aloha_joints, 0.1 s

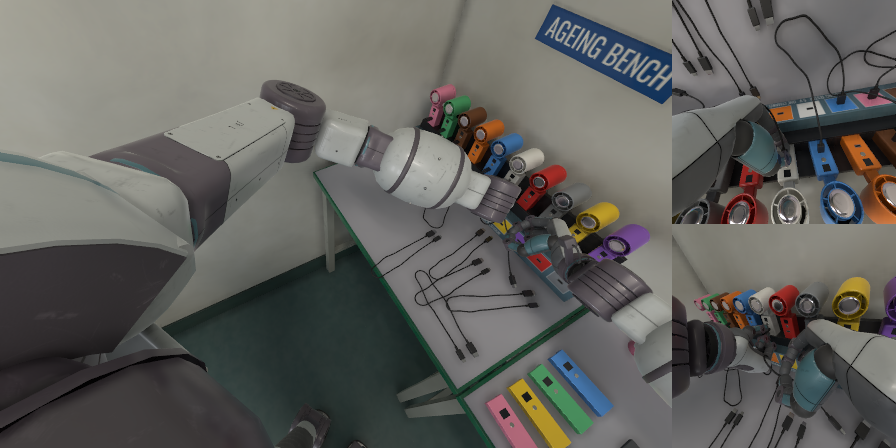R joints 57 54 -76 108 17 -32 112, 676 -112 124, 18 68 -71, 97 -25 0, 0, tips 24 43 133, 30 59 133, 9 56 79. L joints 79 22 -99 87 20 -52 -89, 819 -53 132, 98 -15 -10, 12 15 98, 0, tips 21 -48 152, 25 -68 155, 9 -56 78. Torso joints 554. Base. Camera 105 41 743, 48 31 -82, 54 -84 0
[1.370, 0.383, -1.726, 1.524, 0.352, -0.901, -1.549, 0.00, 0.021, -0.048, 0.152, 0.025, -0.068, 0.155, 0.009, -0.056, 0.078, 0.990, 0.940, -1.323, 1.879, 0.297, -0.550, 1.947, 0.00, 0.024, 0.043, 0.133, 0.030, 0.059, 0.133, 0.009, 0.056, 0.079, 0.554, 0.000, 0.000, 0.000]

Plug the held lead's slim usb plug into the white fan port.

[1.369, 0.387, -1.709, 1.504, 0.390, -0.845, -1.545, 0.00, 0.025, -0.079, 0.138, 0.031, -0.036, 0.140, 0.009, -0.056, 0.078, 0.992, 0.938, -1.326, 1.873, 0.301, -0.548, 1.945, 0.00, 0.025, 0.052, 0.128, 0.030, 0.054, 0.130, 0.009, 0.056, 0.079, 0.554, 0.000, 0.000, 0.000]
